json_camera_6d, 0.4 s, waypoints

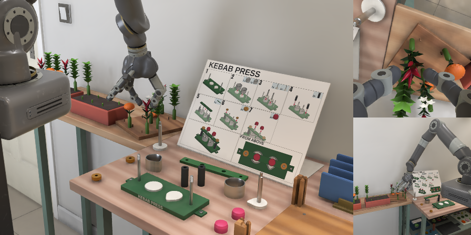R -101 -56 1457, 10 83 55, -90 -16 40, 32, tips 0 -29 176, 30 123 159, 0 27 178, -30 121 161. Camera 583, 1 -94 -34
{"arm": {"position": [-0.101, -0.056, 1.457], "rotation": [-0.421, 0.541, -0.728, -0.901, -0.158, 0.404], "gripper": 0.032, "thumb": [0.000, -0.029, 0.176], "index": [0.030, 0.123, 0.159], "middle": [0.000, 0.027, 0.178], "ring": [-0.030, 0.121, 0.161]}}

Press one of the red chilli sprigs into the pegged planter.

{"arm": {"position": [-0.101, -0.060, 1.455], "rotation": [-0.412, 0.537, -0.736, -0.906, -0.156, 0.393], "gripper": 0.017, "thumb": [0.000, -0.025, 0.175], "index": [0.030, 0.115, 0.165], "middle": [0.000, 0.021, 0.177], "ring": [-0.030, 0.114, 0.165]}}
